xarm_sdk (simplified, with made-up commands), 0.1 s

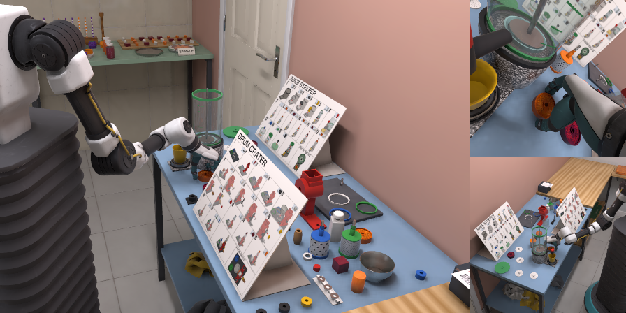R 470 -408 16, 0 0 -100, 64 -77 1, 68, tips 15 5 124, 24 89 126, 6 88 125, -10 40 66, -21 39 60. Base. Camera -923 -819 822, 87 19 -45, 24 -97 4
arm.set_servo_cartesian([469.9, -407.7, 16.4, 179.7, -0.1, 40.0])
arm.set_gripper_position(601)
arm.move_thumb(14.9, 5.5, 124.5)
arm.move_index(23.6, 88.7, 125.9)
arm.move_middle(6.2, 88.0, 125.4)
arm.move_ring(-9.8, 40.2, 66.4)
arm.move_little(-20.8, 38.7, 59.6)
base.move(0.0, 0.0, 0.0)

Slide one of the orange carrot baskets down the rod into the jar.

arm.set_servo_cartesian([470.3, -408.5, 15.9, 179.7, -0.1, 40.0])
arm.set_gripper_position(589)
arm.move_thumb(15.0, 7.3, 124.5)
arm.move_index(23.6, 87.2, 125.9)
arm.move_middle(6.1, 85.6, 125.4)
arm.move_ring(-9.8, 40.2, 66.5)
arm.move_little(-20.5, 38.8, 59.6)
